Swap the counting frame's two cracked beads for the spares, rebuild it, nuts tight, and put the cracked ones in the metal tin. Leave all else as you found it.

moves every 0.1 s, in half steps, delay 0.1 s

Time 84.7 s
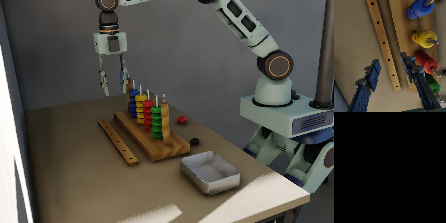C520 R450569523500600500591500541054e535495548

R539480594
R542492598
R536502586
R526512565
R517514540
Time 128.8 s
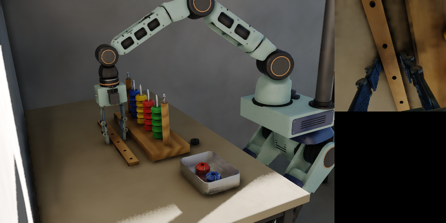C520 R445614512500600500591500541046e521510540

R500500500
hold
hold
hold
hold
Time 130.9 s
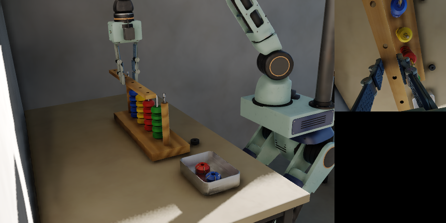C520 R462563520500600500591500541031e544489545

R513486507
R504496502
hold
hold
R515502508
R530504515
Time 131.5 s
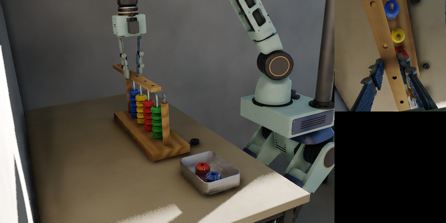C520 R465560521501600500591500541031e549486547

R536504516
R532506514
R519510508
R508514503
R502516502
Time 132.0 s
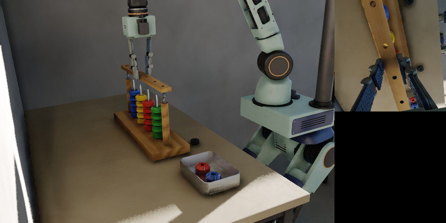C520 R472562525500600500591500541031e556482548

R500514502
R500514500
R500518500
R500524500
R500528500
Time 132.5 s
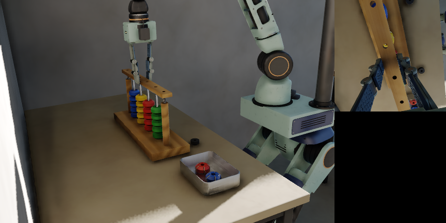C520 R472568525500600500591500541031e555483548

R500524500
R500518500
hold
hold
R500502500500500500513
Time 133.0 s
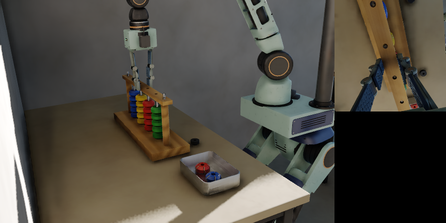C520 R472572525500600500591500541031e554483548

hold
hold
hold
R500496500
R500478500
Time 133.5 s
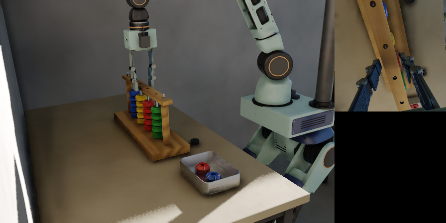C520 R472572525500600500591500541044e554483548

R504460498500502500500
R519456488500518500500
R541462473500536500500
R569476456500550500500
R594492443500560500500
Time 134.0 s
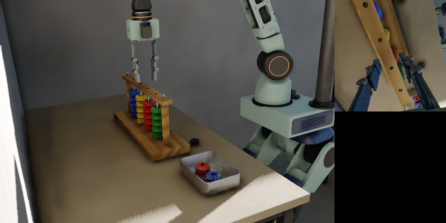C520 R479563521500600500597500524044e563480546

R605510435498562500500
R605526435498564498500
R592552443500568498500
R577578451500574498500
R558600463498574498500
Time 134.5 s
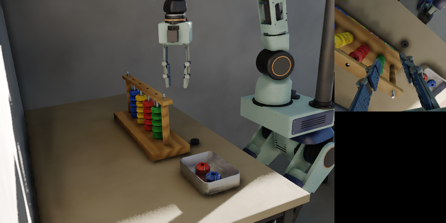C520 R503569506499600500595501470044e579476545

R541612475498572498500
R524616485498566498500
R513610490498558498500
R506584497498544500500
R504556500500528500500
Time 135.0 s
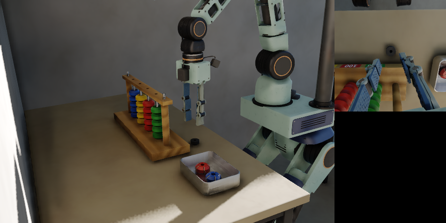C520 R514598500500600500559500419044e572478541

R502526500500512500500
R500508500500504500500
hold
hold
R498504500500508500500
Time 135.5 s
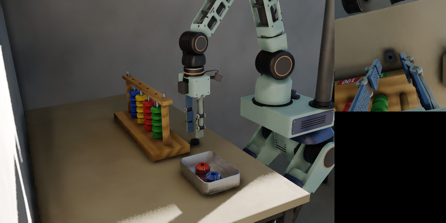C520 R514606500500600500547500412044e568479539

R500510500500516500500
R500516500500524500500
R500522500500528500500
R500530500500520500500
R500534500
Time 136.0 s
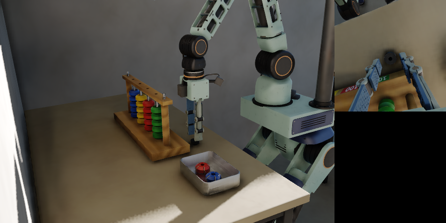C520 R514610500500600500530500405044e564480538

R500524500500502500500
hold
hold
R500498500498500500476
hold
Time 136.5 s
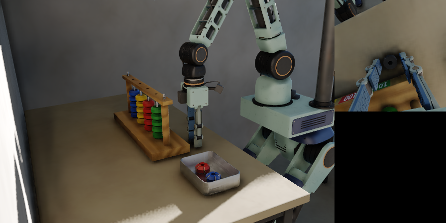C520 R514614500500600500528500404044e562481537

hold
hold
hold
hold
hold
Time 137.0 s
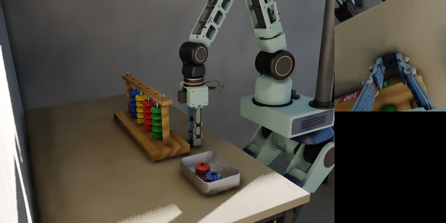C520 R514614500500600499528499404028e562481537

hold
R500480500500492500500
R500458500500480500500
R500436500500450502500
R498424498502420500500
R494418497502406500500
